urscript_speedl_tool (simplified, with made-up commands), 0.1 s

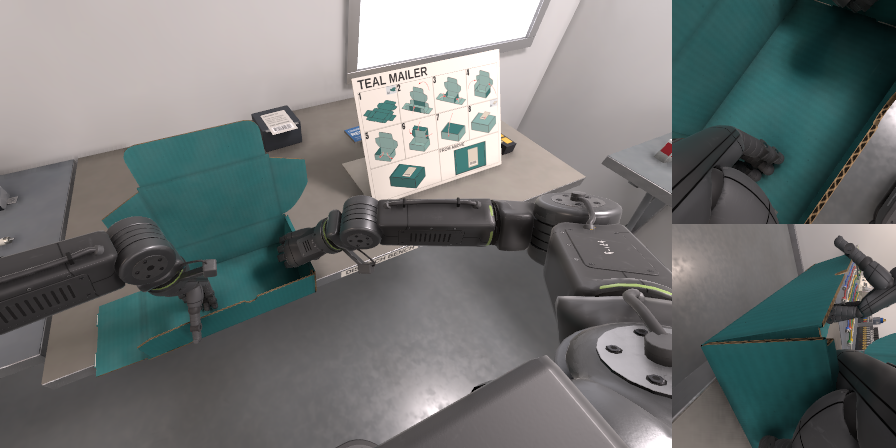R -78 539 381, -20 82 53, -91 4 -42, 15, tips 14 27 104, 17 55 105, 3 54 104, -11 53 103, -23 55 92. L -234 530 237, 14 85 -51, 14 -53 -84, 81, tips 12 10 103, 18 -89 104, 3 -88 105, -11 -90 102, -23 -87 86. Base. Camera 570, 0 75 66, 100 0 0

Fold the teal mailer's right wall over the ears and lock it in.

right: speedl(in_tool([0.000, 0.000, 0.000, 0.00, 0.00, 0.00]), a=5)
right: rq_move(200)
right: set_thumb([-0.009, 0.010, 0.010])
right: set_index([-0.003, 0.017, 0.013])
right: set_middle([0.002, -0.010, 0.012])
right: set_ring([0.000, -0.024, 0.000])
right: set_little([0.000, -0.023, 0.000])
left: speedl(in_tool([0.000, 0.000, 0.000, 0.00, 0.00, 0.00]), a=5)
left: rq_move(0)
left: set_thumb([0.000, 0.000, 0.000])
left: set_index([0.000, 0.000, 0.000])
left: set_middle([0.000, 0.000, 0.000])
left: set_ring([0.000, 0.000, 0.000])
left: set_little([0.000, 0.000, 0.000])
set_base([0.000, 0.000, 0.00])
